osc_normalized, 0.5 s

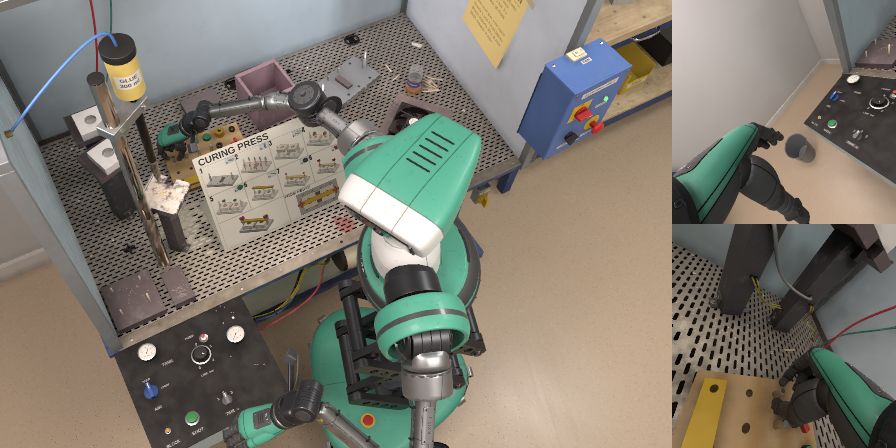R 577 -596 36, 5 -1 -100, 98 -20 5, 9, tips 15 30 124, 15 64 126, 7 43 74, -10 40 66, -22 39 59. L 410 314 254, 0 0 -100, -100 0 0, 96, tips 15 12 123, 21 -106 124, 4 -106 125, -13 -107 122, -28 -104 102. Base. Camera 366 724 1758, -12 -50 -86, -99 17 4

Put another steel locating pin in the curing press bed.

[0.000, 0.000, 0.000, 0.000, 0.000, 0.000, 0.99, 0.002, 0.057, 0.000, 0.006, -0.068, 0.002, 0.000, 0.000, 0.000, 0.000, 0.000, 0.000, 0.000, 0.000, 0.000, 0.000, 0.000, 0.000, 0.000, 0.000, 0.000, -1.00, 0.000, 0.000, 0.000, 0.000, 0.000, 0.000, 0.000, 0.000, 0.000, 0.000, 0.000, 0.000, 0.000, 0.000, 0.000, 0.000, 0.000, 0.000]
